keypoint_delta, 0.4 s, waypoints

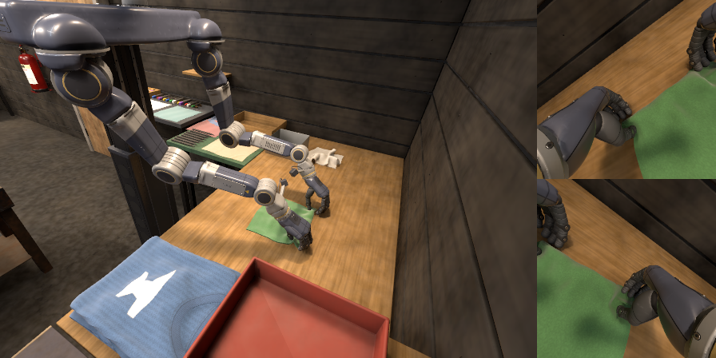R 136 652 602, 5 99 13, 93 0 -36, 24, tips 15 27 124, 21 66 125, 4 65 124, -13 67 121, -27 67 109. L 222 650 765, -7 99 -12, -86 0 52, 23, tips 16 -28 124, 21 -66 125, 4 -65 125, -12 -66 121, -28 -67 109. Base. Camera 1469, 3 55 83, 100 -5 0

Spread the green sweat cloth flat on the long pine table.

R506502498472499509523500490t500486500i500512500m500515501r500512500l500508500 L504503498480500511519500488t497517500i500493500m500493500r500492500l500492500 B500500500
